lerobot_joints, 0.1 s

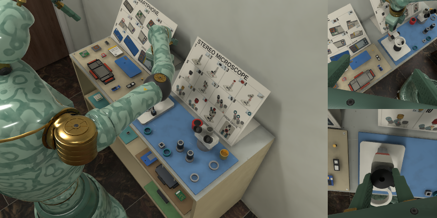R joints 83 8 -83 50 110 -105 -110, 592 -82 189, -1 0 -100, 9 -100 0, 34. L joints 93 54 -50 118 130 -106 -143, 453 175 496, 40 -46 -80, -85 -50 -14, 110. Torso joints 368. Base. Camera -123 -657 1139, 48 37 -80, 61 -79 0
{"right_j1.pos": 82.9, "right_j2.pos": 7.6, "right_j3.pos": -82.6, "right_j4.pos": 50.4, "right_j5.pos": 109.9, "right_j6.pos": -104.6, "right_j7.pos": -109.7, "right_grip.pos": 31, "left_j1.pos": 92.7, "left_j2.pos": 53.7, "left_j3.pos": -50.5, "left_j4.pos": 117.7, "left_j5.pos": 129.5, "left_j6.pos": -106.3, "left_j7.pos": -142.9, "left_grip.pos": 100, "t1.pos": 368.0, "forward.pos": 0.0, "left.pos": 0.0, "turn_left.pos": 0.0}

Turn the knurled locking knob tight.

{"right_j1.pos": 84.7, "right_j2.pos": 7.6, "right_j3.pos": -86.7, "right_j4.pos": 50.4, "right_j5.pos": 112.1, "right_j6.pos": -102.3, "right_j7.pos": -83.6, "right_grip.pos": 1, "left_j1.pos": 92.8, "left_j2.pos": 53.7, "left_j3.pos": -50.5, "left_j4.pos": 117.7, "left_j5.pos": 129.5, "left_j6.pos": -106.3, "left_j7.pos": -142.9, "left_grip.pos": 100, "t1.pos": 367.9, "forward.pos": 0.0, "left.pos": 0.0, "turn_left.pos": 0.0}
